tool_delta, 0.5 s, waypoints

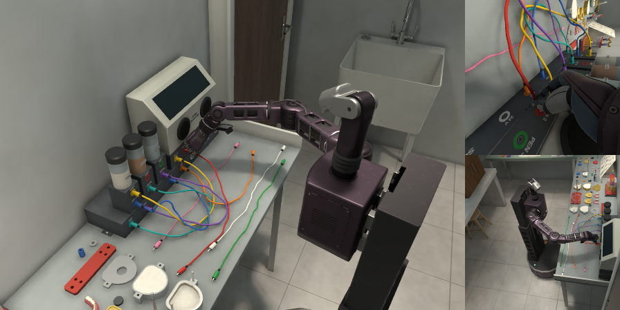R -153 900 1169, -45 78 44, -41 26 -88, 0, tips 18 33 105, 17 48 106, 5 38 53, -8 35 48, -18 35 43. Base. Camera 1012, 0 62 79, 100 0 0

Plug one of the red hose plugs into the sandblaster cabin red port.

R492499507501498501501t496517494i499483493m500500500r500499500l500500500 B500500500
